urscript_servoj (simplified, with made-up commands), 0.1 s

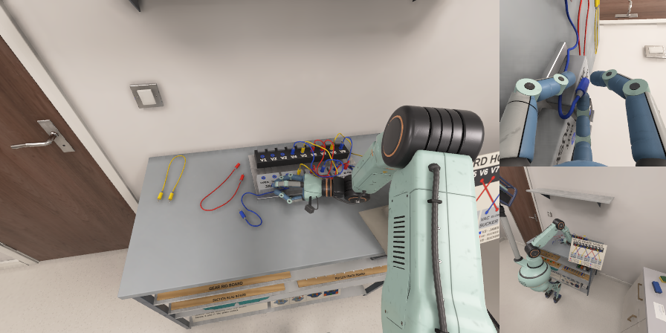R joints 20 48 105 86 78 -129, 503 55 915, 33 91 -27, 58 3 81, 23, tips 0 -19 147, 17 9 147, -17 10 147. Torso joints 274. Base. Camera 52 202 1523, 67 -7 -74, -10 -99 0
servoj([0.3570, 0.8460, 1.8376, 1.4938, 1.3630, -2.2431])
rq_move(214)
set_thumb([0.000, -0.019, 0.147])
set_index([0.017, 0.009, 0.147])
set_middle([-0.017, 0.010, 0.147])
set_torso([0.274])
set_base([0.000, 0.000, 0.0000])

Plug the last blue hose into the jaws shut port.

servoj([0.3565, 0.8466, 1.8367, 1.4921, 1.3628, -2.2408])
rq_move(233)
set_thumb([0.000, -0.013, 0.147])
set_index([0.013, 0.007, 0.147])
set_middle([-0.012, 0.006, 0.147])
